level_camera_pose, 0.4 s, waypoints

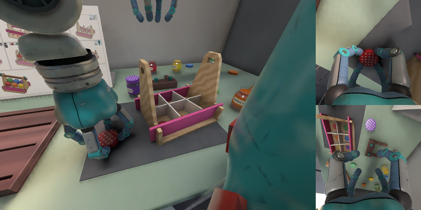R -10 -16 350, 1 100 -1, 25 1 97, 56, tips 0 -35 123, 34 0 123, 0 35 123, -34 0 123. L -104 187 129, 0 100 0, -24 0 97, 37, tips 0 26 121, 25 0 120, 0 -24 120, -25 0 121. Base. Head -49 38. Camera 183, 0 61 79, 100 0 0
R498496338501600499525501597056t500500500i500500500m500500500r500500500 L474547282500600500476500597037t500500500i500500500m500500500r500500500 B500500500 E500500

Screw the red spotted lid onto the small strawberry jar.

R495496333501600499516501599055 L472537282503600505476496597043t500502501i502500501m500497501r498500501
